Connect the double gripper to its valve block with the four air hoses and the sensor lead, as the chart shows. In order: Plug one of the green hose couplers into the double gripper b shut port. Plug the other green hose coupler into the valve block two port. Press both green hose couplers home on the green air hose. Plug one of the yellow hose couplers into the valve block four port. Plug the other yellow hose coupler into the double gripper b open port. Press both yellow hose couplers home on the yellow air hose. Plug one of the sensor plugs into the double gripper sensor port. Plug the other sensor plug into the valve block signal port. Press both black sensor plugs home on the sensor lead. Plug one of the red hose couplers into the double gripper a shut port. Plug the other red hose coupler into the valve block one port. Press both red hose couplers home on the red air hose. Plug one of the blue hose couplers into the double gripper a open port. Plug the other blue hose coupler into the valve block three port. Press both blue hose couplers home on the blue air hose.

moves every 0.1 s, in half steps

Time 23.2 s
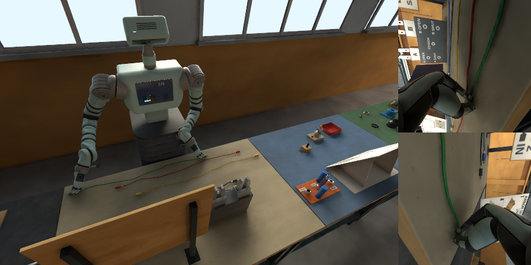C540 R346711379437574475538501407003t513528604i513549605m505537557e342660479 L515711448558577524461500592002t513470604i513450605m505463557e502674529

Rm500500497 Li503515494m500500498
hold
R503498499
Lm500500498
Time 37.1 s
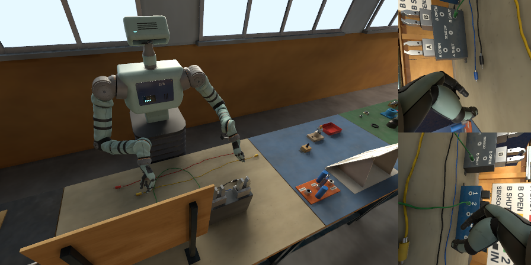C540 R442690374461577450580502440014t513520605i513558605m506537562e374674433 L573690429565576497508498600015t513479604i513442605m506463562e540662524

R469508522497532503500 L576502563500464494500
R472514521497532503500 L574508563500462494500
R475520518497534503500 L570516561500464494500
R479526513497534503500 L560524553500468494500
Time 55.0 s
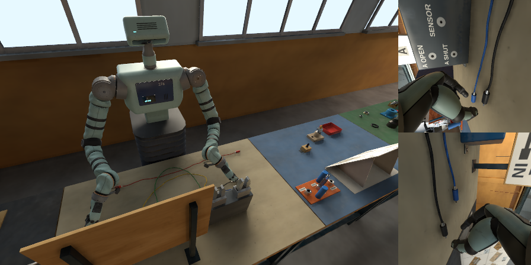C540 R387702337433570476533500406014t513520605i513558605m505537562e363668427 L557702403565571527461500592015t512480605i512442605m505463563e530670486

hold
R500498500 L499498502
hold
hold
R501514503 L497514503
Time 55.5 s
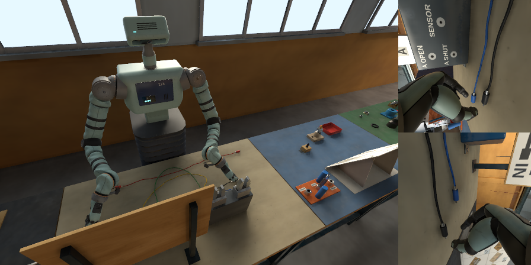C540 R387702337433570476533500406014t513520605i513558605m505537562e363668427 L557702403565571527461500592015t512480605i512442605m505463563e530670486

R503530503500498500500 L495530502
R503528503 L497530501500502500500
R501520503 L499522502
R501516503 L499516502
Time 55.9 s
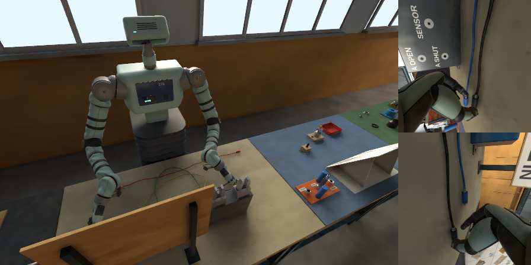C540 R388709337433570476534500406014t513520605i513558605m505537562e364669428 L557709403565571527462500592015t512480605i512442605m505463563e529670486

R499514502 L499514502e506496496
hold
hold
hold
R499498502t500506500i500496500 Lt500494500i500504500
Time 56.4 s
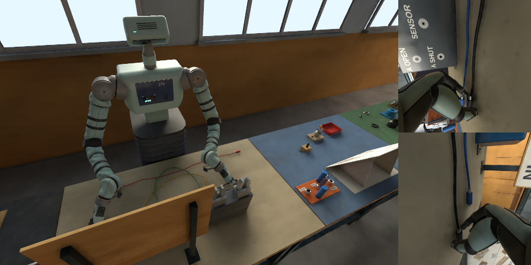C540 R388711337433570476534500406014t513520605i513558605m505537562e364669427 L557711403565571527462500592015t512480605i512442605m505463563e530670486

hold
Rt500506500i500496500 Li500504500
Rt500506500i500496500 Lt500495500i500505500
Rt500506500i500496500 Lt500495500
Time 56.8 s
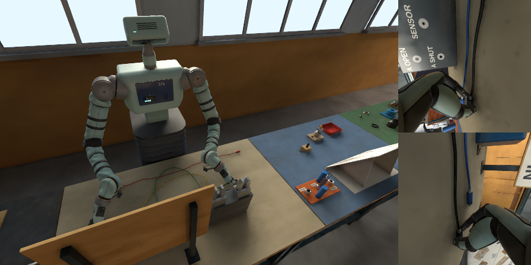C540 R388711337433570476534500406006t512526605i513554605m505537562e364669427 L557711403565571527462500592007t512474605i513447605m505463563e530670486

Rt501506499i501496500 Lt500495500i500505500
Rt501504500i501495500 Li500505500
Rt501505499i500496499 Lt501494498i501506498m500500499
Rt501510496i501490496m500500498 Lt501488496i502511496m500500497
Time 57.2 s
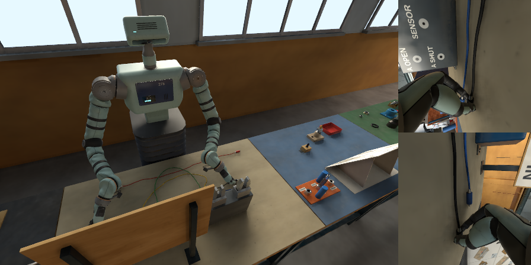C540 R388711337433570476534500406002t512529605i513552606m505537562e364669427 L557711403565571527462500592003t512471605i513449606m505463563e530670486

Rt502516493i503485493m500500497 Lt502483493i503515493
Rt502514495i503487495 Lm500500497
Rt501508497i501492497m500500497 Lt502483494i503516494m500500497
Rt501510497i500491497m500500497 Lt502484494
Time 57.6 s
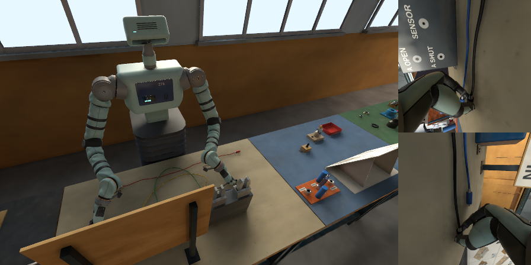C540 R388711337433570476534500406000t512531604i514551605m505537559e364669427 L557711403565571527462500592000t512469604i514450605m505463559e530670486

Rt501511496i501489496 Lm500500497
Rt501507498i501494498m500500497
R504484502 L496488500
R511464505m500500498e497498497 L490466498t503484494m500500498
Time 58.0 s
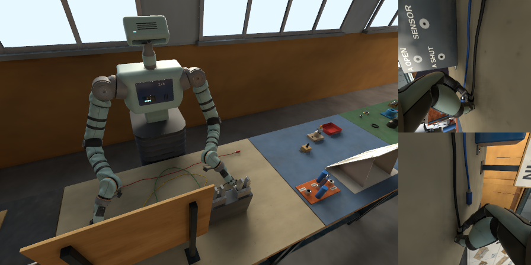C540 R388710337433570476534500406001t512530604i513551605m505537556e364669427 L556710403565571527462500592000t512469604i515450606m505463556e530670486

R522448509501490498500i501493498m500501498 L483446493500508500500
R530440512501474498500i501492498 L477436493500524500500t503489497i500512496m500500498
R535438514498466499500 L477432493500534500500t503491497i499510496m500500498
R538438513498464499500t501509497i501491497m500500499 L477430493498536499500t503489496i500512495m500499498
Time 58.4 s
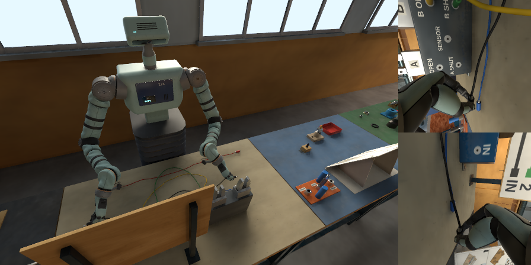C540 R394700339437571468546500411002t512530604i513551605m505538554e359667428 L553699401568571519473500596001t513470604i515450606m505463554e533669488

R539440511500462500500t502511496i502489496 L478430491498536499500t503487495i501513495e543478511
R539440511500462500500t502513496i502488496 L479432489500538500500t502485495i502514495e545472506
R537440511498462499500t502514495i502487495 L479432489499538502500t502483494i503515494e542472502
R537440509499462497500t502516494i502485494 L479430489499536502500t501483494e541470500
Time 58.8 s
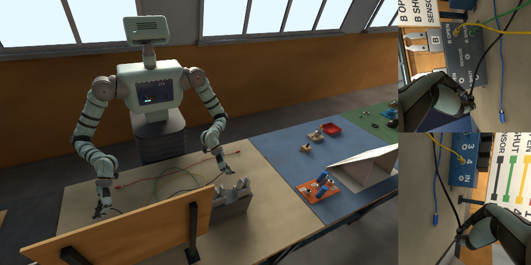C540 R403687341449571451569499428001t512531604i513551605m505538553e351661425 L547684398570571498502501600001t514470604i513450605m505462553e542664490

R542446509501462498500 L477432486499536502500t501484494e540468493
R546452504500462500500 L478438480500536500500i502516493e539464488
R552460500498462499500 L477448471498536499500
R556468495499462497500 L474456463499536502500
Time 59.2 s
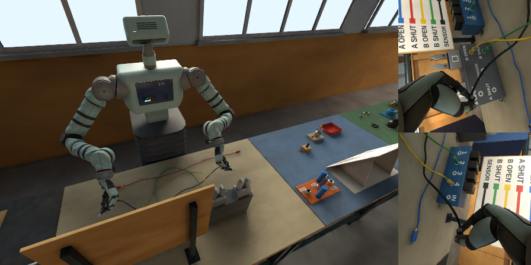C540 R413676341466570438587499450001t512531604i513551605m505538553e347653418 L542670393567571478530501595001t514469604i516450605m505462553e551656488

R560476490501462498500 L473466456499538502500
R563480489501462498500 L473474450499538502500
R558488489499462497500 L478488454499536502500
R549502490499462497500 L482506465497536501500
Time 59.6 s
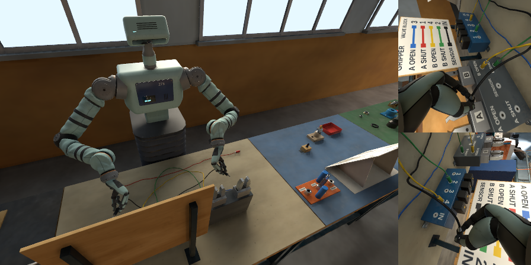C540 R427672339485571431597498477001t512531604i513551605m505538553e348647409 L536664382558572461555501583000t513469604i517450605m505462553e556649481

R539518494501462498500 L486524475497538501500t504484494
R525532497501462498500 L495544487499538502500
R513548499499460497500 L500558496499538502500
R504560502501460498500 L502566501499538502500
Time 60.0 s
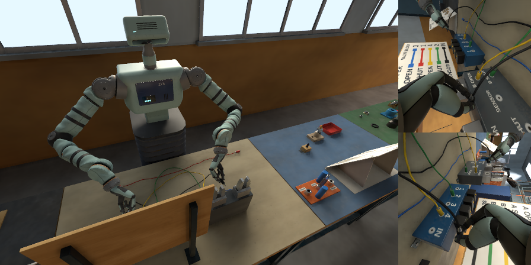C540 R436679338509570429599497510001t512531604i513551605m505538553e348640404 L532673377542571444579502561000t513469604i517450605m505462553e559644482

R497562501501464498500 L505566504499536502500t505484494i499516493
R491558496498470499500e512466470 L505562504499532502500
R490550494498474499500e517516496 L506554502499528502500
R496528498501482498500t502510497i502490497 L506530502499516502500i503515495
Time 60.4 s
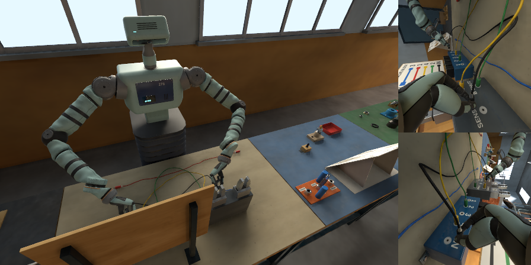C540 R435693337526570433594497533001t512531604i513551605m505538553e350635399 L532688376526571435592503540001t516470605i513451605m505462552e563638480

Rt501508497i501491497 L503506503
Rt501506498i501494498 Lt500489496i502510497
R498498504 L498498504t498493498i500507498
hold
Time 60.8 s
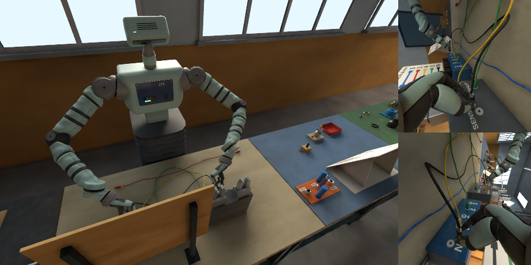C540 R435694337529570435593496536002t512530604i513551605m505538553e350637400 L533689377524571434592504538001t517470605i514450606m505462552e564637480

Lm500500501
hold
hold
R501508498 L502508501498508499500
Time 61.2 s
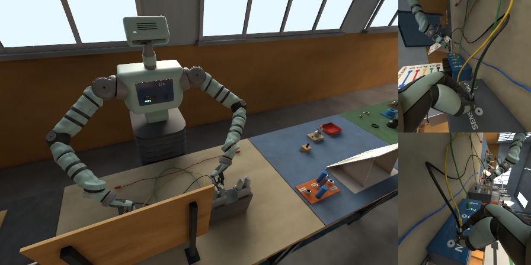C540 R435694337529570435593496536002t512530604i513551605m505538553e350637400 L533689377524571434592504538002t515470605i513450606m505462553e564637480

R504520495499502502500 L505518498494516498500
R504524495499504502500 L506522496494518498500
R504522495 L504520495494518498500
R503512499 L501510498
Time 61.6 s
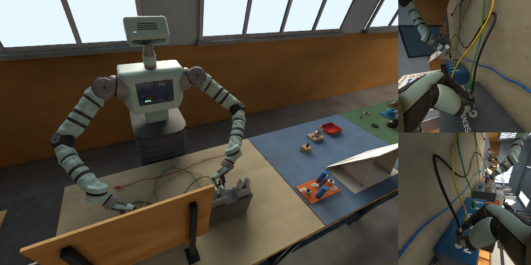C540 R436700336527570434594497535002t512530604i513551605m505538553e354641400 L534694375516569429597503526002t515470605i513450606m505462553e561641479

Lt499492497i501509497
R499496502 Li501508497
hold
hold
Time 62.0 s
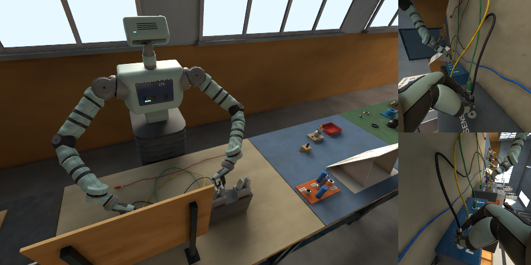C540 R436700335527570434594497535002t512530604i513551605m505538553e354642401 L534694375516568428597503525002t514470604i513450605m505462553e561642479

L500498500503496499500
R500496500 L500498500504492500500
R501496498 L498498499502494501500
R502496496 L499498497
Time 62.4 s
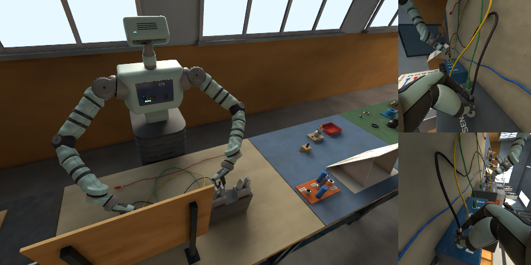C540 R436700335527570434594497535002t512530604i513551605m505538553e354642400 L534695375519569430596503528002t514470604i513450605m505462553e561640478

R502496494 L502496496
R504498495 L502496494
hold
L500496500
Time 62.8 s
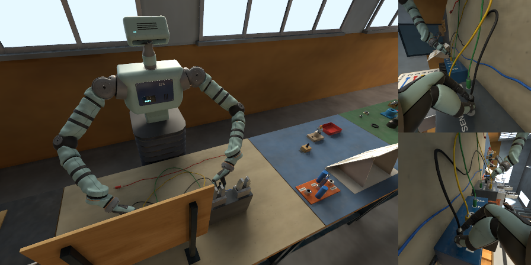C540 R437700334527570434594497535002t512530604i513551605m505538553e356642400 L534695374519569430596503529002t514470604i513450605m505462553e561640477

hold
hold
R502496494 L502498496t499493498
R504496491 L504498491
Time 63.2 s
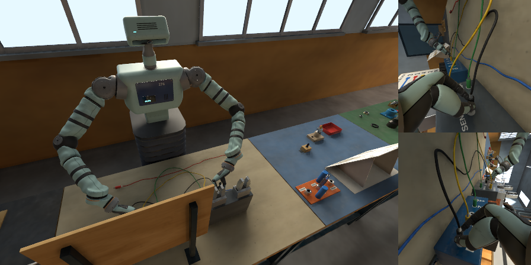C540 R437700334527570434594497535002t512530604i513551605m505538553e356642400 L535695373519569430596503529002t514470604i513450605m505462553e560641477

R505496489t501508498i501493498 L505496489t499492498i501509497
R505498487t500509497i501491497 L505496487t499490497i502510497
R505498489t500511497i501490497 Lt499488496i502511496
Rt500513496i502488496 Lt499487495i502513495m500500499
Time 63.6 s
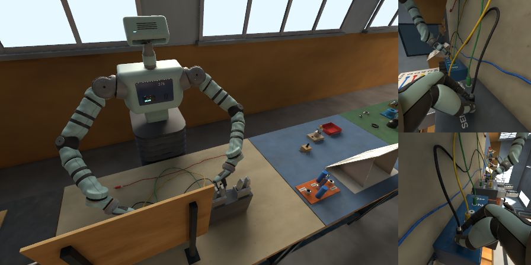C540 R438700331527570434594497535001t513530604i513550605m505538553e358643399 L535695372518569430596503528001t514470604i514451605m505462553e559641475

Rt500514495i502487495 Lt499486495i502515494
Rt501516494i503485494 Lt499485494i503516493
Rt500515494
R502498496 Li503516494
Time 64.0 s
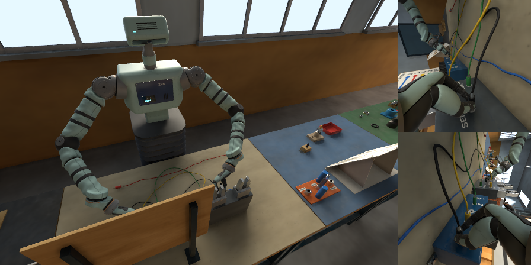C540 R438700331527570434594497535001t513531604i514550605m505538553e358643399 L535695372519569430596503528000t514469604i514451605m505462552e560641475

R502498494
hold
hold
R505498493t500511496i501489496 L500498494t499489496i501512495
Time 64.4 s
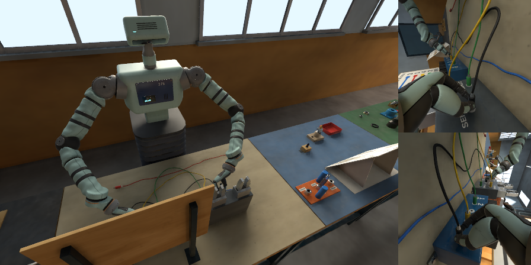C540 R438700331527570434594497535001t513531604i515550605m505538553e359643399 L535695372519569430596503528000t514469604i515451605m505462552e559641475

Rt500504499i500496499 Lt500496499i500504499
Rt500499500i500501500 L502498494t500501500i500499500
Rt499499500i500502500 Lt500501500
R502498494t499498500i500502500 Lt499502500i500498500
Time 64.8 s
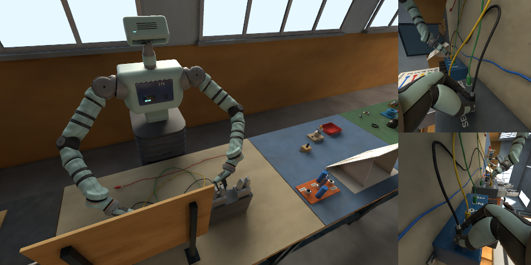C540 R438700330527570434594497535003t514529604i515552605m505538553e359643399 L535694371519569430596503528002t515470604i514449606m505462552e559641475

Ri500502500 Lt499502500i500498500
Rt500496500i500504500 Lt499506500i500495500m500500502
R497496507t500495500i500503500m500500501 L498496506t499507500i499494500m500501505
R497496514t500495500i499502500m500499505 L495498511500496500500i499496500
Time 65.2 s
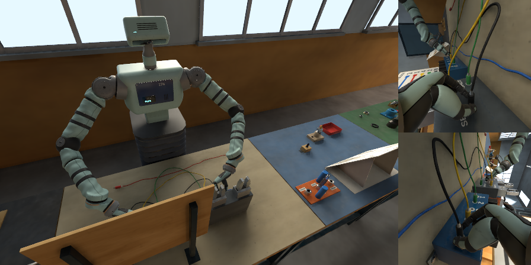C540 R439700330527570434594497535007t513526604i515555605m505538553e359643399 L536695370519569430596503529008t514474604i514446606m505462553e559641475

R494496519500498500500m500500505 L493498517502492501500t499503500m500500505
R491496522500496500500i499501500m500500505 L492498518502492501500m500500505
R491496522m500500505 L491500518503492499500
R492498520500498500500i499501500m500500502 L490500520503492499500m500501503
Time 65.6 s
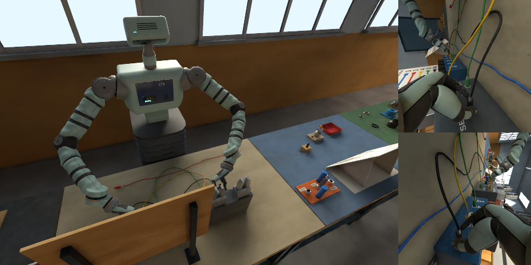C540 R437700334528570435593497536012t513522604i514556605m505537559e355643401 L534695374523570433594502535013t513479604i513443606m505463561e562638476

R492498518m500500502e488492502 L491498518502494501500m500500501e510484502
R497496514500498500500m500500502 L493498512m500500501e506488500
R500496506 L498496506500498500500
hold
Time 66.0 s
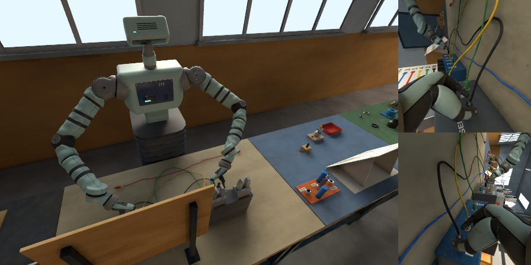C540 R436700337529570435593497537012t513522604i513557605m505537562e353641401 L533695376525571434593502538013t513479604i513443606m505463562e563636477

hold
R500496500510500506500t500503500i500499500 L500498500511500505500t500497500i499503500
R501496498521498511500t500505500i500497500 L501496498522500509500t500495500i500506500
R500496496524500510500 L500496496524502510500t500495500
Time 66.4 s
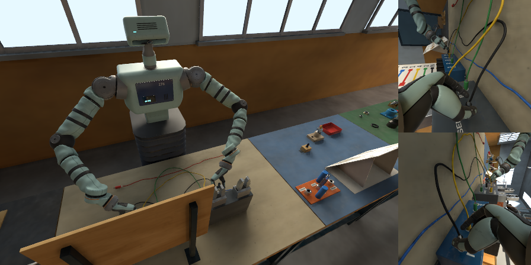C540 R436701337526576441593498538010t513524604i513556605m505537562e355639398 L533696376523577440592502538010t513477604i513445606m505463562e564634474

R500496496524500510500t500504500i500497500 L500496496522502509500t500496500i501506500
R498496499515500506500t500504500i500497500 L500494500513500505500t500496500i501506500
R499494502t500504500i500497500 Lt500496500i500505500
Rt499504500i500497500 Lt500496500
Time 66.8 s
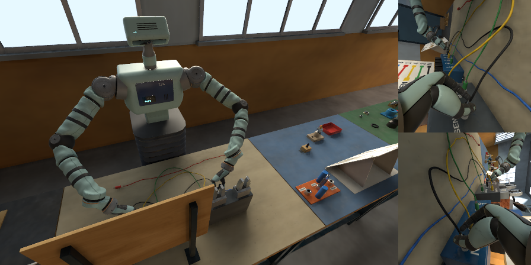C540 R436701336522584450593497537004t513528605i513553605m505537562e358636395 L533696376519584449593502538003t513472605i514451606m505463562e563632471

Ri500497500 L498496504500500500500i500504499
Ri500497500 L499498502t500493498i501508497m500500499
Rt500501500i500496500 Lt500498500i500501500m500500501
R502498496i500499500 L501498498t500498500
